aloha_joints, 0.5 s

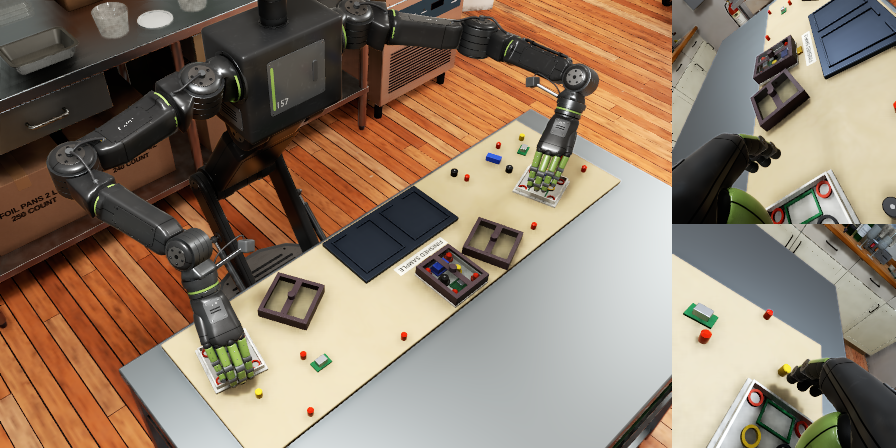R joints 69 84 -77 102 -116 51 -142, 481 -468 50, 0 0 -100, 98 -19 0, 96, tips 15 -17 120, 21 111 121, 4 112 122, -13 113 118, -27 107 101. L joints 75 54 -67 57 112 -81 -70, 554 373 76, 0 -1 -100, -34 94 -1, 96, tips 15 18 120, 21 -112 121, 4 -112 122, -13 -113 118, -28 -109 99. Torso joints 441. Base. Camera 1146 -779 1122, -53 45 -72, 65 76 0
[1.311, 0.939, -1.170, 0.999, 1.950, -1.410, -1.226, 1.00, 0.015, 0.018, 0.120, 0.021, -0.112, 0.121, 0.004, -0.112, 0.122, -0.013, -0.113, 0.118, -0.028, -0.109, 0.099, 1.197, 1.469, -1.338, 1.778, -2.017, 0.889, -2.482, 1.00, 0.015, -0.017, 0.120, 0.021, 0.111, 0.121, 0.004, 0.112, 0.122, -0.013, 0.113, 0.118, -0.027, 0.107, 0.101, 0.441, 0.000, 0.000, 0.000]

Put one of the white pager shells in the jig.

[1.292, 0.885, -1.166, 0.880, 1.948, -1.443, -1.353, 1.00, 0.015, 0.018, 0.120, 0.021, -0.111, 0.122, 0.004, -0.112, 0.123, -0.013, -0.112, 0.119, -0.028, -0.110, 0.099, 1.198, 1.469, -1.337, 1.780, -2.018, 0.891, -2.480, 1.00, 0.015, -0.018, 0.120, 0.021, 0.112, 0.121, 0.004, 0.113, 0.122, -0.013, 0.113, 0.118, -0.027, 0.108, 0.100, 0.441, 0.000, 0.000, 0.000]
